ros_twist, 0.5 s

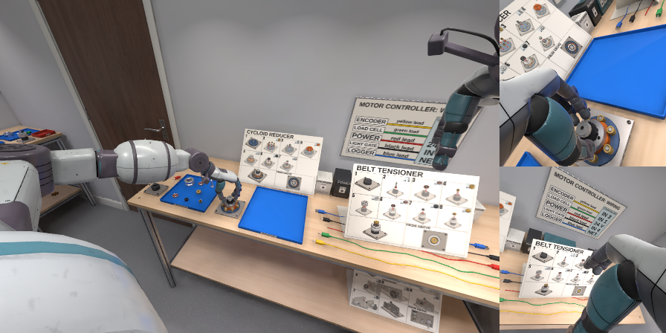R 694 0 482, 0 0 -100, 100 0 0, 119, tips 21 -13 152, 30 130 154, 6 130 155. L 612 588 73, 2 -1 -100, -95 31 -2, 34, tips 22 -31 153, 33 -86 155, 9 -85 155. Camera 154 59 664, 64 56 -53, 66 -75 0

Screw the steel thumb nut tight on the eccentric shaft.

right_twist: {linear: {x: 0.000, y: 0.001, z: 0.000}, angular: {x: 0.00, y: 0.00, z: 0.00}}
right_gripper: {position: 0.119}
right_thumb: {thumb_x: 0.000, thumb_y: 0.000, thumb_z: 0.000}
right_index: {index_x: 0.000, index_y: 0.000, index_z: 0.000}
right_middle: {middle_x: 0.000, middle_y: 0.000, middle_z: 0.000}
left_twist: {linear: {x: -0.001, y: 0.000, z: 0.000}, angular: {x: 0.00, y: 0.00, z: 0.93}}
left_gripper: {position: 0.034}
left_thumb: {thumb_x: 0.000, thumb_y: 0.000, thumb_z: 0.000}
left_index: {index_x: 0.000, index_y: 0.000, index_z: 0.000}
left_middle: {middle_x: 0.000, middle_y: 0.000, middle_z: 0.000}
